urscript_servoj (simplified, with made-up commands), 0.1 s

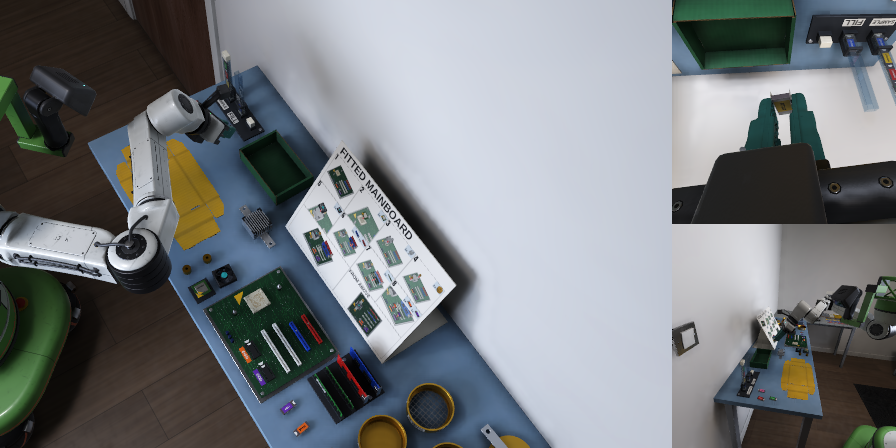R joints 10 101 -93 125 66 -64 -115, 710 421 1015, 30 49 -82, -86 52 0, 15. Torso joints 338. Base. Camera 1097 -535 2425, -5 48 -88, 98 21 6
servoj([0.1813, 1.7606, -1.6145, 2.1864, 1.1481, -1.1106, -2.0068])
rq_move(214)
set_torso([0.338])
set_base([0.000, 0.000, 0.0000])

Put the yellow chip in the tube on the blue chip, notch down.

rq_move(230)
set_base([-0.008, 0.005, 0.0023])
